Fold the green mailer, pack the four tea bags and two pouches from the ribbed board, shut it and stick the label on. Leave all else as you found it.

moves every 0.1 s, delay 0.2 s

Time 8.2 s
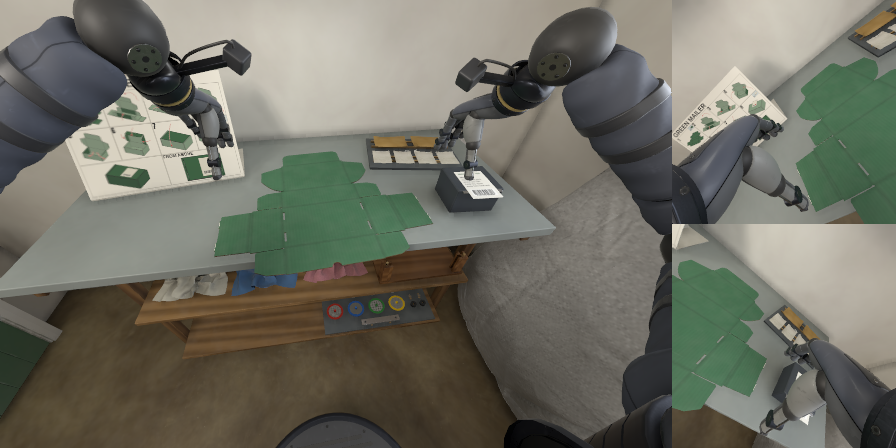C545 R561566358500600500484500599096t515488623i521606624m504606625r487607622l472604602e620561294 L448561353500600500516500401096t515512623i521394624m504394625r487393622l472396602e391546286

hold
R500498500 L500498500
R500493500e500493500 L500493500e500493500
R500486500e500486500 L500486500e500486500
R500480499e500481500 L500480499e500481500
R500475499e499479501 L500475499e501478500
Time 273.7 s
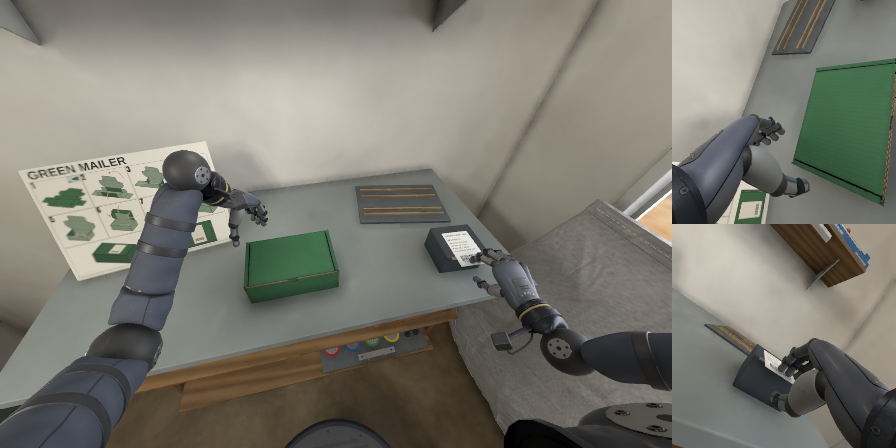C545 R590631336490570571490428569032t515523625i521570626m504571625r488571622l473573609e638554254 L446615355486598487451482415075t546483624i522390621m504396625r487400621l472403606e417609282

Li502487489m501482488r497474482l492481483
Lt484480487i501494493m500492493r498487489l495489487
Lt490495498m500494494r499495494l498495494
Rt500504500i500496500m500496500r500496500l500497500 L499500500500501500500t496498500i500498497m500495495l499498497
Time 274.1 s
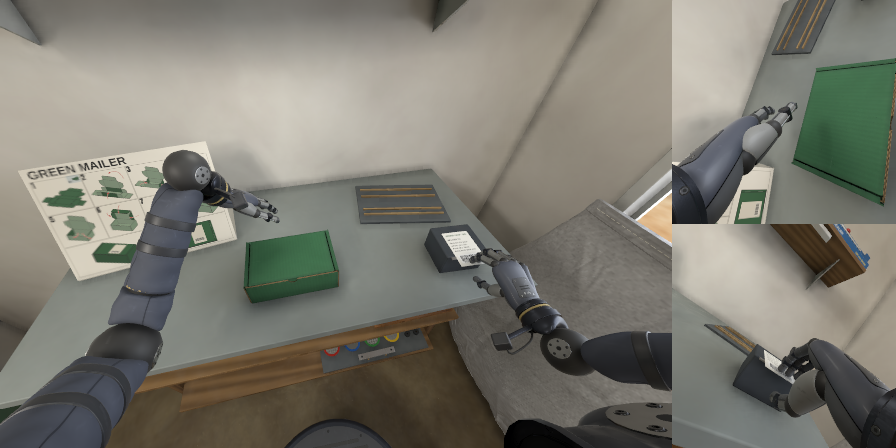C545 R590631336490570571490428569032t515523625i521570626m504571625r488571622l473573609e638554254 L446615355486598487451482415029t561399576i526359600m505352608r483359601l461380590e417609282

R499500506t500506500i500495500m500495500r500495500l500495500 L495504497502506496500l500501500
R498500512500499500500t500506500i500494500m500495500r500495500l500495500 L490509494505512492500m500499499
R498499515t500506500i500494500m500495500r500495500l500495500 L486512492506516490500t499499499l500501500
R499499515500499500500t500505500i500494500m500499500r500495500l500495500 L485513491506518488500t501500499l499496495
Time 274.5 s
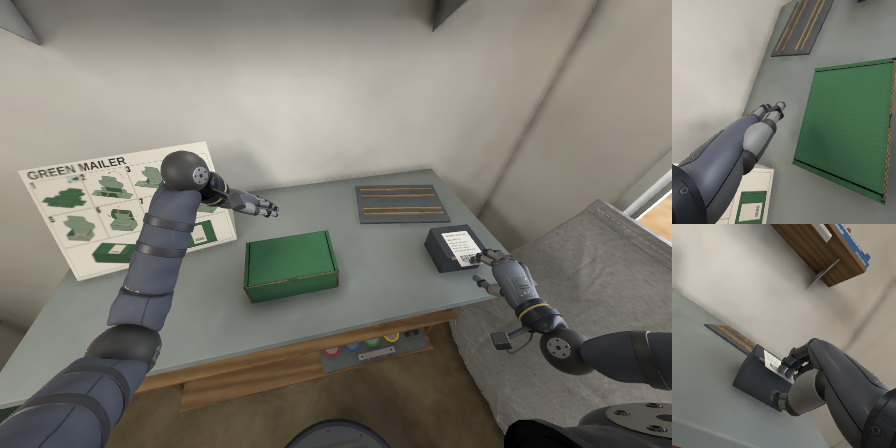C545 R590631337490570571490428569024t515528625i521566626m504567625r488567622l472569609e637555255 L444616354489599490445486418030t556397575i527357597m505346602r482355597l461380589e414611278

R499500511t500505500i500501500m500501500r500494500l500495500 L485514491507519488500t501500499
Rt500506500r500494500l500495500 L485514492507519488500t500500499
Rt500506500r500494500l500495500 L485514492506519488500t499500500
Rt500506500r500499499l500494500 L485514492506519488500
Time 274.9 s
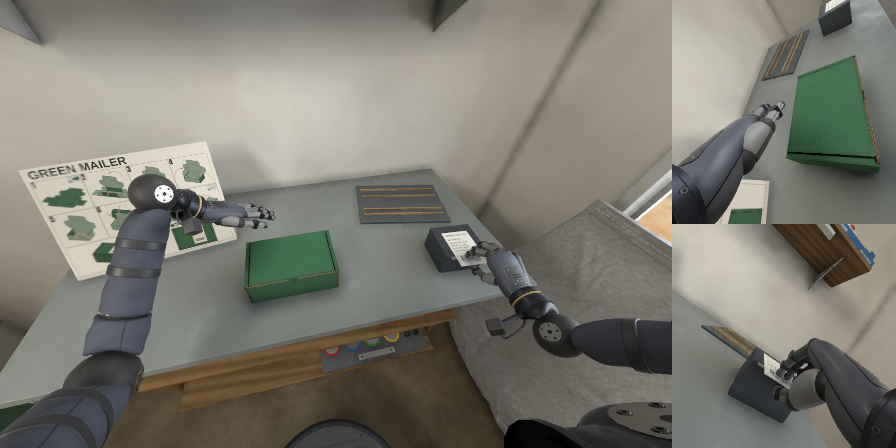C545 R589631343489570571489428569015t515534625i521563626m504565625r488561622l472563609e638557255 L439622351505600502424505436030t556396574i527357597m505346602r482355597l461380588e409616269

Rt500506500l500494500 L485514492507519488500
Rt500504498i500497499m500499499r500499499l500502500 L485514493507519489500
Rt501508497i500495499m500497499 L486514494506518490500
L488512495505516490500
